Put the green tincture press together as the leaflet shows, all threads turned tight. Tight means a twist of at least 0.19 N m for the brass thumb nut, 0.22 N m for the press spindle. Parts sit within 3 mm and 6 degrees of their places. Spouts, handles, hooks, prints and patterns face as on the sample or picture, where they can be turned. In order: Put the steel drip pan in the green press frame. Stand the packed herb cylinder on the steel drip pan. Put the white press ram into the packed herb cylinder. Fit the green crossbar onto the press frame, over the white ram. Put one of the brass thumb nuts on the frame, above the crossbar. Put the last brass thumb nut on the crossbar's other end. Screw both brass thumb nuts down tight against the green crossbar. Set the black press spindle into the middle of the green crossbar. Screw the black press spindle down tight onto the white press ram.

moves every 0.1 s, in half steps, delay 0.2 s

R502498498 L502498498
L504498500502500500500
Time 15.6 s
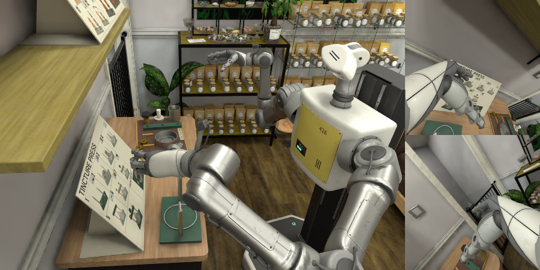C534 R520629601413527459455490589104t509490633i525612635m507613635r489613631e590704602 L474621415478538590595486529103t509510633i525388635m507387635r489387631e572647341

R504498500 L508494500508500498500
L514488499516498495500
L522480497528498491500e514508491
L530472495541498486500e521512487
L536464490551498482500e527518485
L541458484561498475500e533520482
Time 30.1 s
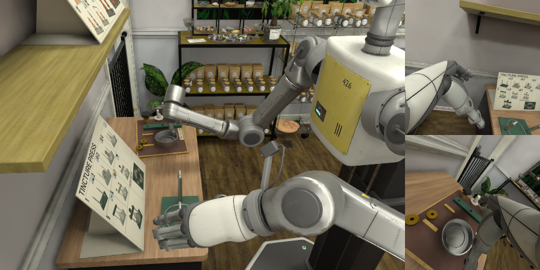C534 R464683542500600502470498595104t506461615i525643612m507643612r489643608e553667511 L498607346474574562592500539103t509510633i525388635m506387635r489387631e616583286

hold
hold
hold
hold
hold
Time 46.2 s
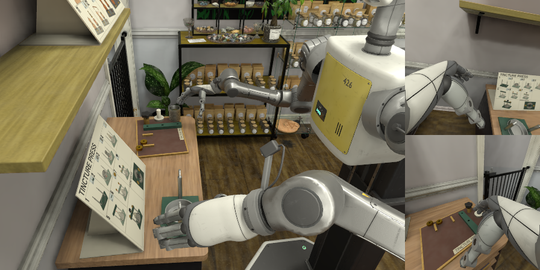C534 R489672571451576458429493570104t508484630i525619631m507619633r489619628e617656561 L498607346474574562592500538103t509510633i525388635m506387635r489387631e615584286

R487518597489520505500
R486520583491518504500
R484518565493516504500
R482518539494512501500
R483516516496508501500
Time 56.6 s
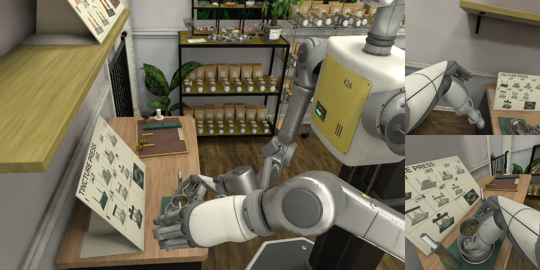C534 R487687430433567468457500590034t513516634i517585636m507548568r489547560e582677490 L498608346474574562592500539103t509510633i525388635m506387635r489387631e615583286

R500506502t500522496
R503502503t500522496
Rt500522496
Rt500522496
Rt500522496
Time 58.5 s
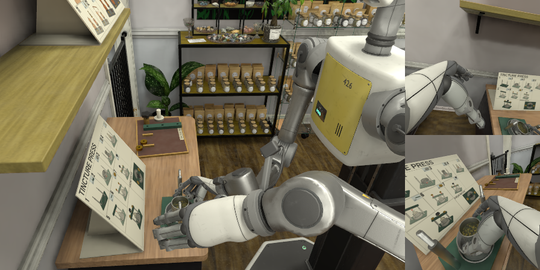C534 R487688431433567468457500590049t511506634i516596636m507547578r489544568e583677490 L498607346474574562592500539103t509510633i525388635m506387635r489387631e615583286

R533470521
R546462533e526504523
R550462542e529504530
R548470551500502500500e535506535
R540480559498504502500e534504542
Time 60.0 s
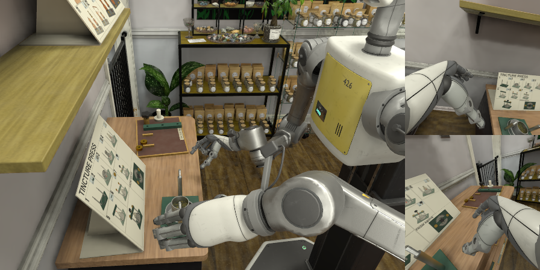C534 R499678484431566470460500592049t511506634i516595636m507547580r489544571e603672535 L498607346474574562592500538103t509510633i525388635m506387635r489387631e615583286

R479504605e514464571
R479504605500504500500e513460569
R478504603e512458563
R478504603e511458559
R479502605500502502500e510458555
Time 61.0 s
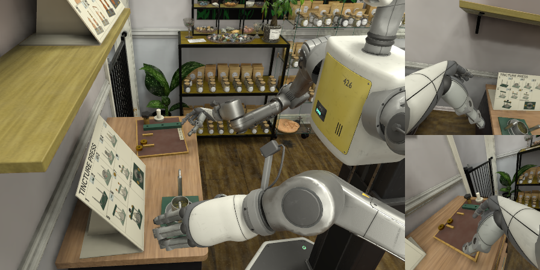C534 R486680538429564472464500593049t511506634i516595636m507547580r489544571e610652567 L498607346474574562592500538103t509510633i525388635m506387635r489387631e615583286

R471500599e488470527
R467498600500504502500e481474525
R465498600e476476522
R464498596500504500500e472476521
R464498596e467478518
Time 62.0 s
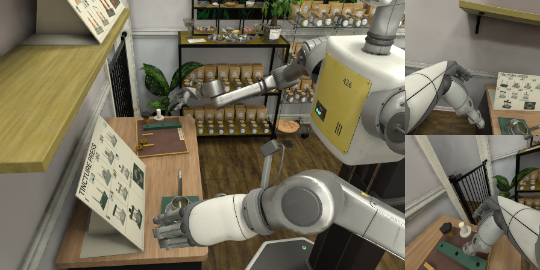C534 R466680593426562475468501595049t511506634i516595636m507547580r489544571e598637580 L498607346474574562592500539103t509510633i525388635m506387635r489387631e615583286

R495504503
hold
hold
hold
hold
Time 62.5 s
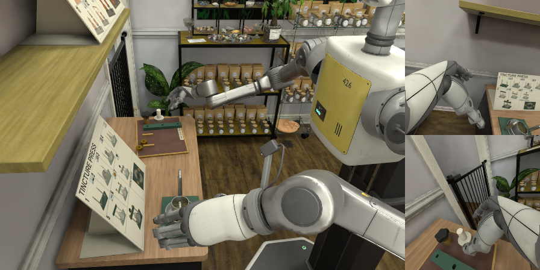C534 R463682596425562476470500595049t511506634i516595636m507547580r489544571e595638579 L498607346474574562592500538103t509510633i525388635m506387635r489387631e615583286

R501500496
R503500493
hold
hold
R488506501i500501500
R473516500t501503500i500497500
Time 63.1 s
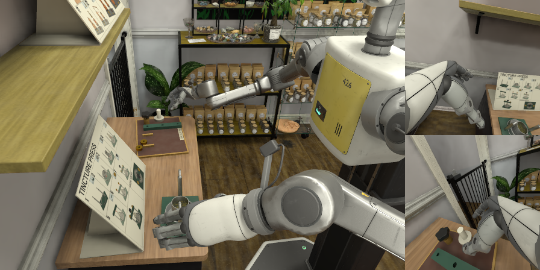C534 R463683595425562476470500595049t511506634i516595636m507547580r489544571e595638579 L498607346474574562592500539103t509510633i525388635m506387635r489387631e615583286

R462524496t501506500i500494500
R458530497t502509500i500490500
R464530496t502510500i500489500
R474524492t502510500i500490500
R480518492t500502500i500497500e471512482
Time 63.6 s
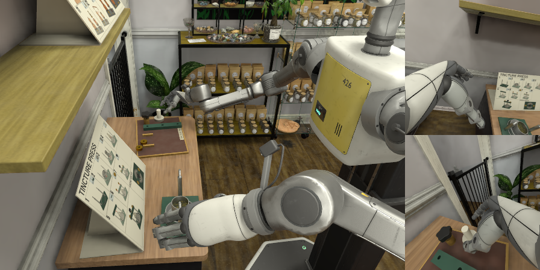C534 R453690594426562476470500595036t513515634i516586636m507547580r489544571e585644573 L498607346474574562592500539103t509510633i525388635m506387635r489387631e615583286

R487514495t500509499i501491498m500500498r500500498
R493506497t500498500i500498500m500499500r500500501
Rt500501500m500500501
R502498500t500501500i500499500m500500501r500500501
Rt501511499i501489498m500500498r500500498
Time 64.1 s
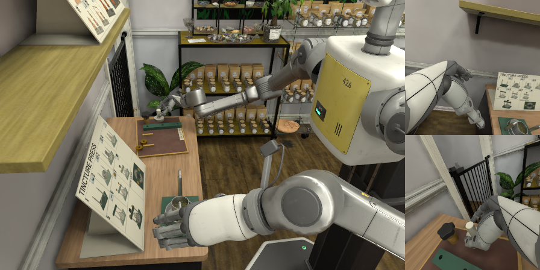C534 R450693593425562476470500595027t514520634i517579636m507547580r489544571e580646570 L498607346474574562592500539103t509510633i525388635m506387635r489387631e616583286

Rt500501500i500501500m499500500r500499500
Rm500500501
R502498502i499507501r500500501
hold
R502496502
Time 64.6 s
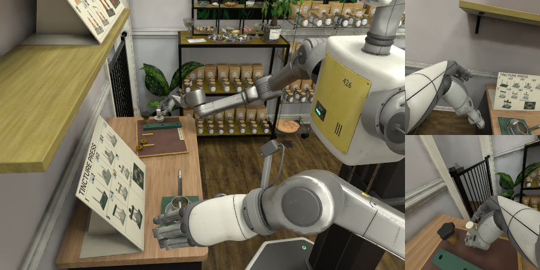C534 R450693593425562476470500595025t514522634i517579635m507547580r489543571e580646570 L498607346474574562592500539103t509510633i525388635m506387635r489387631e616583286

hold
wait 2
Rt501504500i500496500
Rt501507500i500493500
Rt502510500i500490500
Rt502511500i500489500
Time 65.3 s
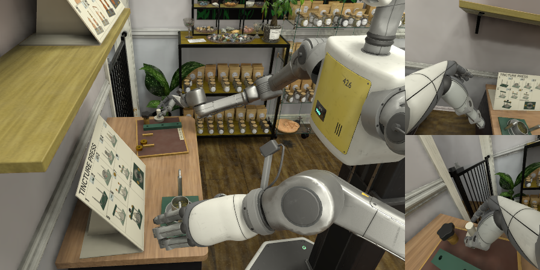C534 R450693593425562476470500595023t514523634i516578636m507547580r489544571e581646570 L498607346474574562592500539103t509510633i525388635m506387635r489387631e616583286

Rt502510500i501489500
Ri500494500
Rt500500499i501496498
Rt501508497i502488496m500500497r500500498
Rt501517494i503481493r500500497
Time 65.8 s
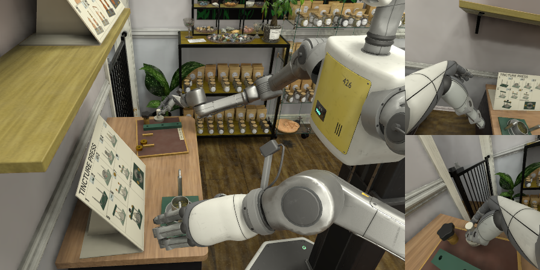C534 R450693593425562476470500595008t516534635i517568636m507547580r489544571e581646570 L498607346474574562592500539103t509510633i525388635m506387635r489387631e616583286

Rt502521493i503481493m500500496r500500497
R502490500t502521493i503481493m500500497r500500497
R506472499t502521493i503481493m500500497r500500497
R517460494t502521493m500500497r500500497
R534458486500498500500t502520493m500500497r500500497
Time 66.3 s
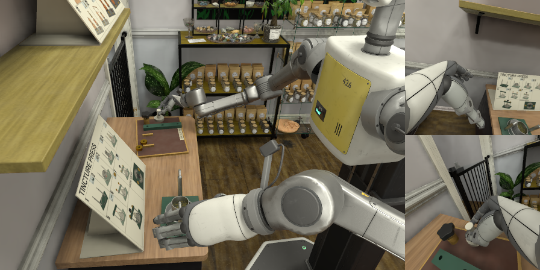C534 R450692593425562476470500595007t516534634i517565635m507547576r489544567e581645571 L498607346474574562592500539103t509510633i525388635m506387635r489387631e616583286

R548462477t502521493m500500497r500501497e549476528
R560468468498496500500t502520493m500500497r500501497e559478526
R564472455498494500500t502520493m500500497r500501497e563484517
R561474435500494500500t502520493m500500497r500501498e557494508
R553476416500494502500t502520494m500500497e547502500
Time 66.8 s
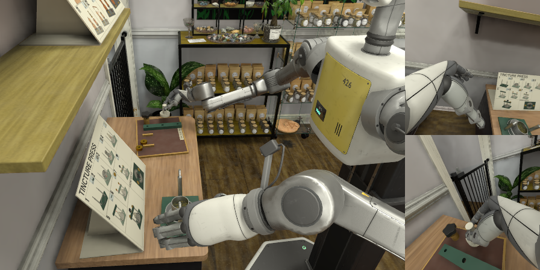C534 R462682587426562475468500595007t516534634i517565635m507547572r489545563e596639578 L498607346474574562592500538103t509510633i525388635m506387635r489387631e616583286

R544482406t502520494m500501498r500502499e533510493
R537484401498496500500t502520494m500501498e521518485
R531486399t502520493e512524481
R528488397500494500500t502520493e503526479
R526486396t502520493e499530476
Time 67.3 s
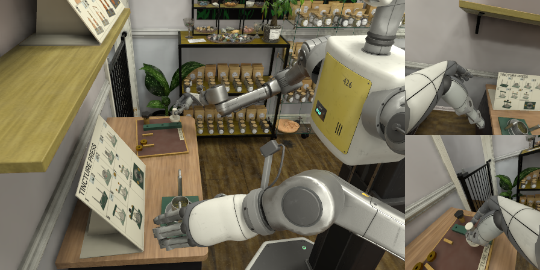C534 R474677563427562472465500594007t516534634i517565635m507548568r489547560e605643576 L498607346474574562592500538103t509510633i525388635m506387635r489387631e615583286

R526488398498496500500t502520493e495534470
R526488398498494500500t502520493e493534469
R528486397500494500500t502520493e492536465
R530486399500494500500t502520493e489538461
R532486398t502520493e488540458
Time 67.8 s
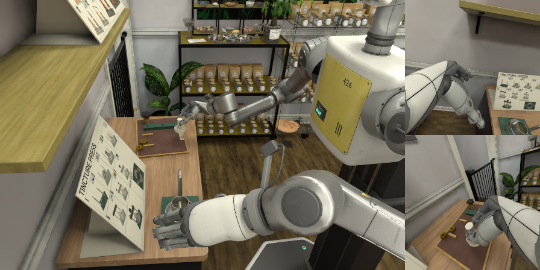C534 R482674535428562470461500592007t516534634i517566635m507549567r489547560e604652567 L498607346474574562592500539103t509510633i525388635m506387635r489387631e615583286

R532484398498496500500t502520493e487540452
R533484400498494500500t502520493e486540448
R535484402500494500500t502520493e485540444
R537486401500494500500t502520493e486540440
R537484401t502520493e485540436
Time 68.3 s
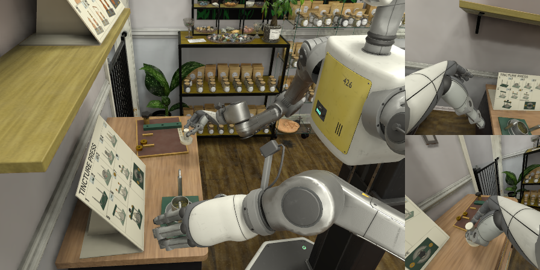C534 R491670508429562467458500591007t516534634i517566635m507549567r489547560e601663554 L498608346474574562592500539103t509510633i525388635m506387635r489387631e615583286

R540484403498496500500t502520493e486538429
R537484401498494500500t502520493e485536425
R535486400t502520493e482534420
R529486399500496500500t502520493e479530415
R520488399500494500500t502520493e476524413
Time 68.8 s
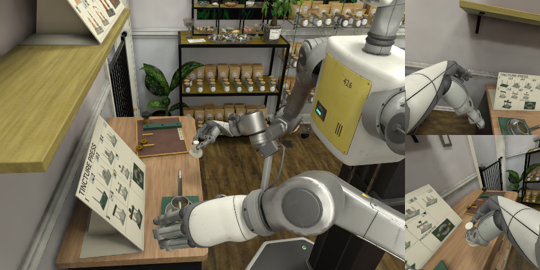C534 R501666480430562464455500589007t516534634i517566635m507549567r489547560e598673533 L498608346474574562592500539103t509510633i525388635m506387635r489387631e615583286

R514492396498494500500t502520493e472520412
R499498398498494500500t502520493e464514414
R480502404500494500500t502520493e458508421
R462508412500494500500t502520493e451500429
R446514424498494498500t502520493e448496442
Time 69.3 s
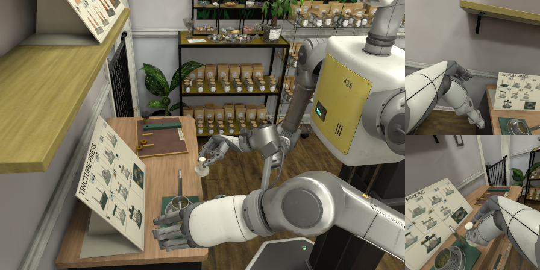C534 R504664452431562462451500587007t516534634i517566635m507549567r489547560e589678510 L499608346474574562592500539103t509510633i525388635m506387635r489387631e615583286

R439516438498494498500t502520493e448494452
R445518449t502520493e454492461
R459520464500496500500t502520493
R477520479t502520493
R490518492t502520493
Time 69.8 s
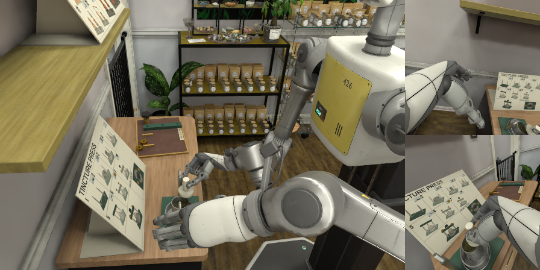C534 R490669433433562459448500585007t516534634i517566635m507549567r489547560e577676497 L498608346474574562592500539103t509510633i525388635m506387635r489387631e615583286

Rt502520493
Rt502520493
Rt502520493
Rt502520493
Rt502520493
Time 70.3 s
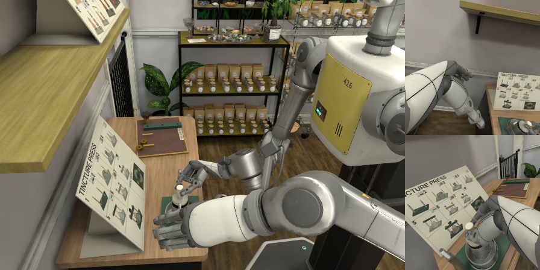C534 R487672431434562459447500585007t516534634i517566635m507549567r489547560e577676497 L498608346474574562592500539103t509510633i525388635m506387635r489387631e615583286

Rt502520493
R501498504t502520493
Rt502520493
Rt502520493
Rt502520493
Rt502520493
Rt502520493
R502504502t502520493
R502508502t502520493
R503510503t502520493
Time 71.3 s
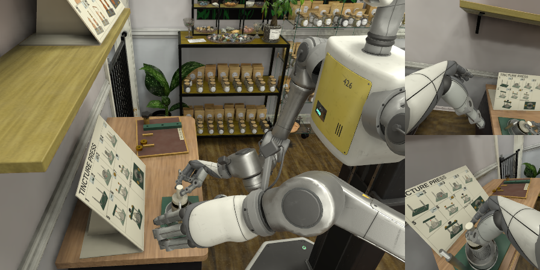C534 R487672431434562459447500585007t516534634i517566635m507549567r489547560e577676497 L498608346474574562592500539103t509510633i525388635m506387635r489387631e615583286

R503510503t502520493
R502508502t502520493
R502508502t502520493
R502510502t502520493
R500510502t502520493
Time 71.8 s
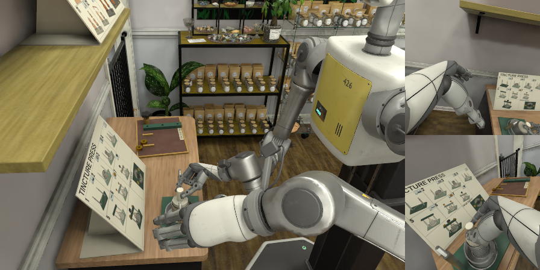C534 R487676431434562459447500585007t516534634i517566635m507549567r489547560e578676498 L498607346474574562592500539103t509510633i525388635m506387635r489387631e615583286

R500508502t502520493
R503508503t502520493
R503510503t502520493
R500510502t502520493
Rt502520493
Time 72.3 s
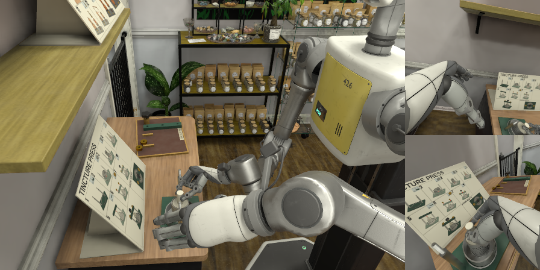C534 R487679431434562459447500585007t516534634i517566635m507549567r489547560e579677498 L498607346474574562592500539103t509510633i525388635m506387635r489387631e615583286

Rt502520493
Rt502520493
Rt502520493
Rt501515495i502485495
Rt501505499i501495499
Rt500499500i500501500
hold
Rt500499500i500501500
hold
Rt500497500i500502500
Rt499493500i500508500m500499503r500499503
Rt498490500i499511500m500499505r500497506
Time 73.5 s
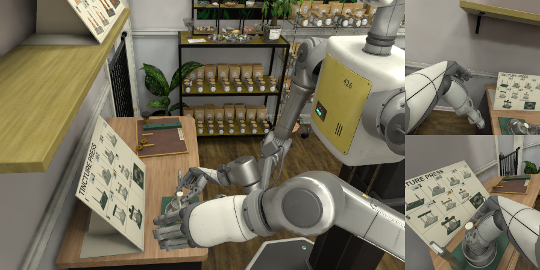C534 R487679431434562459447500585010t515532634i517568636m507549567r489547560e579677498 L498608346474574562592500539103t509510633i525388635m506387635r489387631e615583286

Rt498489500i499512500m500499509r500497507
Rt499492500i500509500m500499508r500498507
Rm499500506r500499505
Rm499500504
Rr500500502
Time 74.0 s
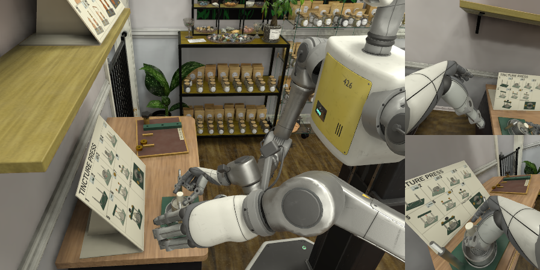C534 R487679431434562459447500585029t513519634i516582636m507547577r489544569e579677498 L498607346474574562592500539103t509510633i525388635m506387635r489387631e615583286

R505498503e495500505
R515488511
R525476519
R534466531500502500500
R538460543500504500500
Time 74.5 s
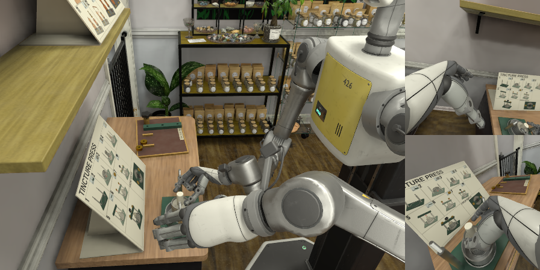C534 R489678432434562458447500585031t513518634i516584636m506547580r489543571e580677500 L498608346474574562592500538103t509510633i525388635m506387635r489387631e615583286

R536466549502506498500e519502520
R526474554501506496500e513500522
R515482568501508496500e515500531
R507492585501510496500e516500546
R501500596501508496500e519496557
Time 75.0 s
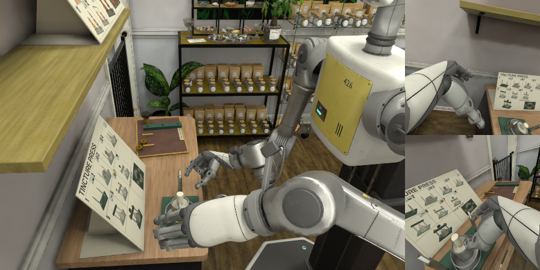C534 R498669445434564461450501587031t513518634i516584636m506547580r489543571e586678507 L499607346474574562592500538103t509510633i525388635m506387635r489387631e615583286

R495506604503508497500e521492567
R491510607503508497500e520488571
R489512605502506498500e521484573
R486514604502506498500e523482573
R486514604502506498500e522478571
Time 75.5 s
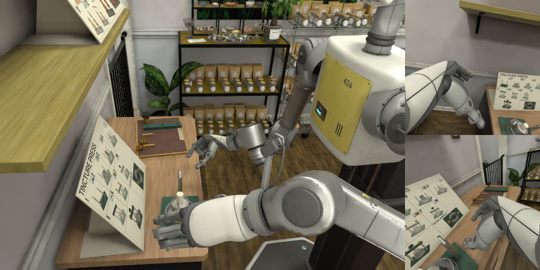C534 R496671472434567467457501590031t513518634i516584636m506547580r489543571e593675527 L498607346474574562592500538103t509510633i525388635m506387635r489387631e615583286

R484514604502508498500e522474569
R484514604502508498500e519472565
R484512604502508498500e518472562
R483512604503508497500e515472556
R480510603503508495500e509470551
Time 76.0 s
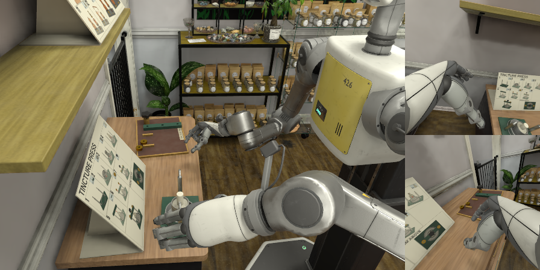C534 R492675501434569471462502592031t513518634i516584636m506547580r489543571e599667546 L498608346474574562592500538103t509510633i525388635m506387635r489387631e615584286

R478510603501510496500e507470548
R478508601503510495500e501470543
R473504600503510495500e495472540
R471504599503510497500e492472537
R471508601503510497500e489472535
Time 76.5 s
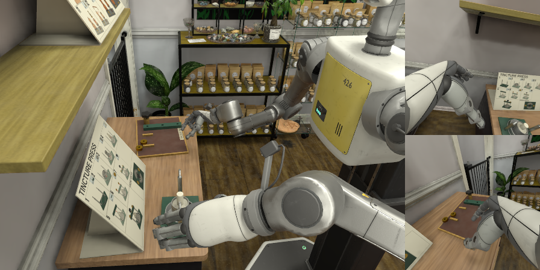C534 R485678529435573478469501595031t513518634i516584636m506547580r489543571e600659559 L498607346474574562592500538103t509510633i525388635m506387635r489387631e615583286

R471510601501508496500e489474531
R471512599501508496500e485476526
R471516597503508497500e482476522
R469520591503508497500e480480519
R471522578502508498500e476488512
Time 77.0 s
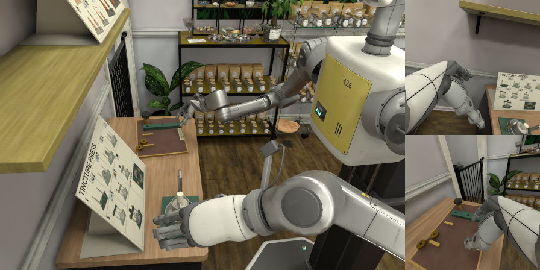C534 R476681557436575484476501597031t513518634i516584636m506547580r489543571e598651568 L498607346474574562592500539103t509510633i525388635m506387635r489387631e615583286

R473520563502506498500
R478520540502504498500
R484518520
R491510506502502500500
hold
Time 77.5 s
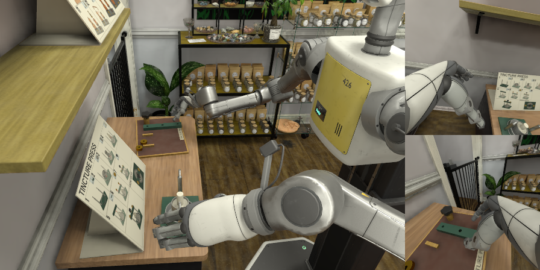C534 R469687574437577487481501598031t513518634i516584636m506547580r489543571e592649570 L498607346474574562592500539103t509510633i525388635m506387635r489387631e615583286

R502500500
hold
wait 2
R502498498
hold
R502500498
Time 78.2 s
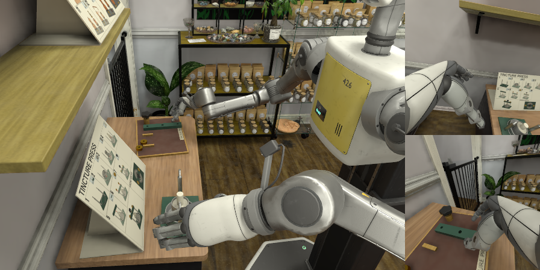C534 R468688575437577488482500598031t513518634i516584636m506547580r489543571e591650569 L498607346474574562592500539103t509510633i525388635m506387635r489387631e615583286

hold
hold
hold
R491506504
R477516505
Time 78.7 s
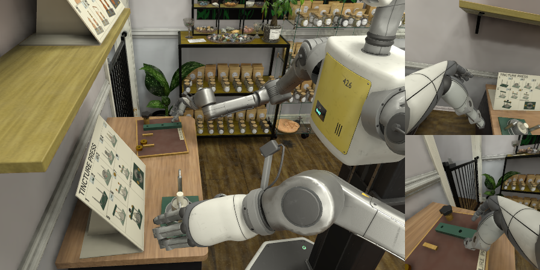C534 R468689574437577488482500598031t513518634i516584636m506547580r489543571e591650569 L498607346474574562592500539103t509510633i525388635m506387635r489387631e615583286

R466528506
R464536504e461508482
R469536501
R477530499
R485522497
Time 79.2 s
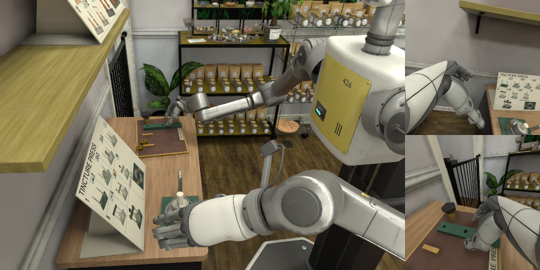C534 R459697575437577488482500598031t513518634i516584636m506547580r489543571e583652564 L498607346474574562592500539103t509510633i525388635m506387635r489387631e615583286

R489516496
R493510497
hold
hold
hold
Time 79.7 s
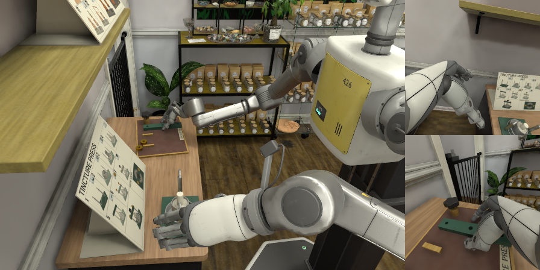C534 R456701575437577488482500598031t513518634i516584636m506547580r489543571e580654561 L498607346474574562592500539103t509510633i525388635m506387635r489387631e616583286

hold
hold
R502498502
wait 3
Rt501503500i500496500
Rt501507500i500493500
Rt502510500i500490500
Rt502511500i500489500
Rt502510500i500494499
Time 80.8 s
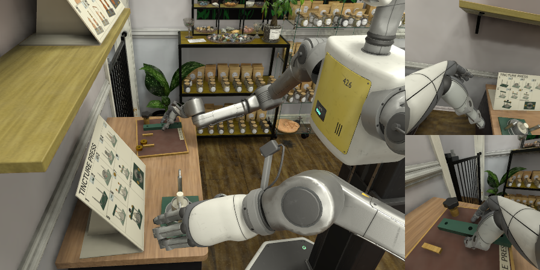C534 R456701575437577488482500598022t514524634i517578636m506547580r489543571e580654562 L498607346474574562592500539103t509510633i525388635m506387635r489387631e616583286

Rt500497500i500494500
Rt500504499i500491498
Rt501517494i503478493m500500497r500500497
Rt503533488i505469487
Rt504536487i506468486m500500496r500500497
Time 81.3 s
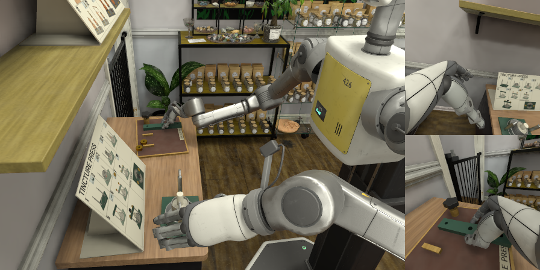C534 R456701575437577488482500598016t515527634i516570635m506547579r489543571e580654562 L498607346474574562592500539103t509510633i525388635m506387635r489387631e616583286

R502488500t504535487i505468486m500500497r500500497
R503470497t504535487m500500497r500500497
R505462485500496500500t504535486m500500497r500500497
R509462467502490500500t504535487m500500497r500500497e508488517
R512468446500482500500t504535487m500500497r500501497e512488518
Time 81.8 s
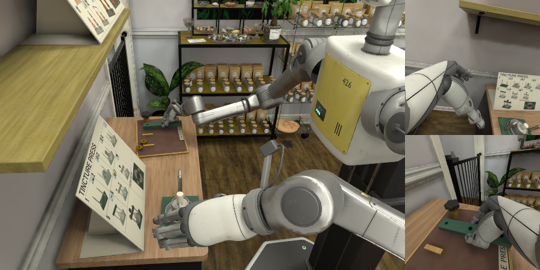C534 R457697573438577488481500598014t515528634i516570635m507547574r489543566e581653563 L498607346474574562592500538103t509510633i525388635m506387635r489387631e616583286

R516472427500476500500t503534487m500500497r500501497e518492514
R519474414500470500500t503535487m500500497r500501497e519492512
R522468407500466500500t503535487m500501497r500501498e516488517
R522464407500468500500t503535487e510484518
R522460405498470500500t503535487r500502499e502484516
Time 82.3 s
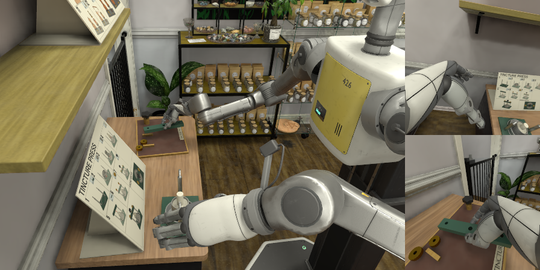C534 R461689552442578474459499591014t515528634i516570635m507547569r489545561e586651567 L498607346474574562592500538103t509510633i525388635m506387635r489387631e616583286

R520454405498472500500t503535486m500501499e494486512
R520452407498474500500t503535486e488488509
R518452408498472500500t503535487e481486508
R518452408500470500500t503535487e477484509
R518454408500470500500t503534487e473484508
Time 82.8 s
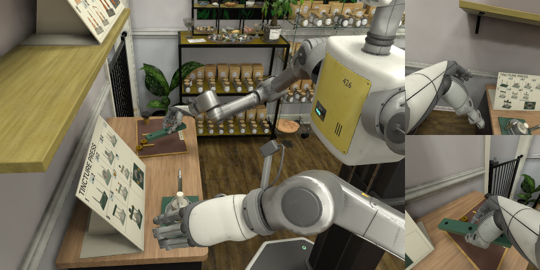C534 R467678526451577460437500577015t515529634i516570635m507549567r489547560e584647570 L498607346474574562592500538103t509510633i525388635m506387635r489387631e616583286

R520454407498468500500t503535487e468486505
R520456405498468500500t503535487e464488502
R519460403500470500500t503535487e456490496
R519464403500470500500t503535487e453492490
R519466401498470500500t503535487e451496484
